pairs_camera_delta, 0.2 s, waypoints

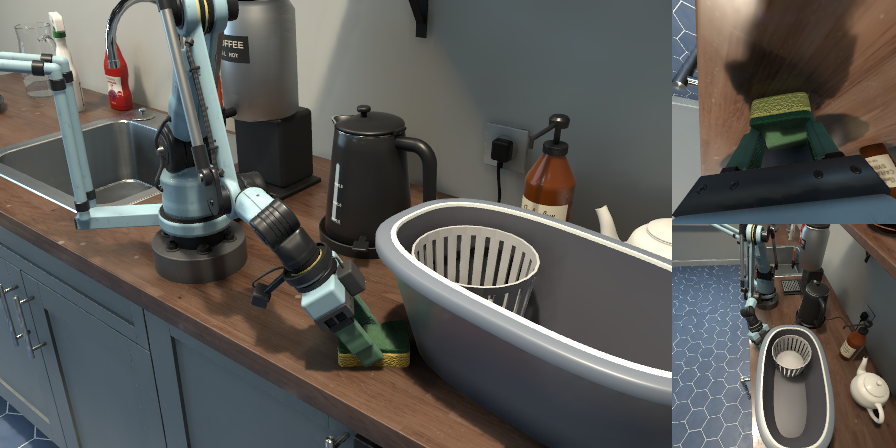R 44 157 900, 56 74 38, 0 -46 89, 55. Camera 572, -1 -89 -45

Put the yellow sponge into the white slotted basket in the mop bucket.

position x=-8 y=+2 z=-2 rotation rx=-0.3 ry=+0.2 rz=+0.8 grip=-2
